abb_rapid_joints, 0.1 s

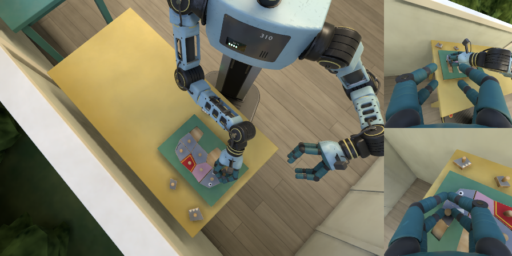R joints 30 -9 -56 86 -15 -83 143, 518 101 79, 68 5 -73, 8 -100 0, 0, tips 19 -6 128, 19 5 128, -19 12 130, -19 -12 130. L joints -20 41 40 134 -87 78 -102, 406 281 248, 56 -64 -52, -58 -76 30, 38, tips 19 27 131, 19 -27 131, -19 -27 131, -19 27 131. Torso joints 681. Base. Camera 571 0 976, -20 -9 -97, -38 92 -1
T_ROB_R: MoveAbsJ [29.8,-9.3,-56.3,85.7,-14.5,-83.5,143.1], vmax, fine, tool0;
T_ROB_R: g_MoveTo 0.0;
T_ROB_R: Set_thumb [18.6,-6.2,128.4];
T_ROB_R: Set_index [18.6,5.1,127.8];
T_ROB_R: Set_middle [-18.6,11.8,130.5];
T_ROB_R: Set_ring [-18.6,-12.3,130.3];
T_ROB_L: MoveAbsJ [-19.8,40.7,39.7,134.1,-86.6,78.0,-102.2], vmax, fine, tool0;
T_ROB_L: g_MoveTo 38.0;
T_ROB_L: Set_thumb [18.6,27.0,131.2];
T_ROB_L: Set_index [18.6,-27.3,131.2];
T_ROB_L: Set_middle [-18.6,-27.3,131.2];
T_ROB_L: Set_ring [-18.6,27.2,131.2];
Set_torso [680.6];
Set_base [0.0,0.0,0.0];

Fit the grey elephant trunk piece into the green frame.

T_ROB_R: MoveAbsJ [29.6,-9.3,-56.5,85.0,-14.6,-82.6,143.5], vmax, fine, tool0;
T_ROB_R: Set_thumb [18.6,-0.1,125.6];
T_ROB_R: Set_index [18.6,-4.8,122.9];
T_ROB_R: Set_middle [-18.6,-5.0,122.6];
T_ROB_R: Set_ring [-18.6,3.8,122.5];
T_ROB_L: MoveAbsJ [-19.8,40.6,39.8,134.0,-86.6,78.0,-102.3], vmax, fine, tool0;
T_ROB_L: g_MoveTo 37.6;
T_ROB_L: Set_thumb [18.6,26.9,131.3];
T_ROB_L: Set_index [18.6,-27.1,131.3];
T_ROB_L: Set_middle [-18.6,-27.1,131.3];
T_ROB_L: Set_ring [-18.6,27.1,131.3];
Set_base [0.1,-0.1,0.0];
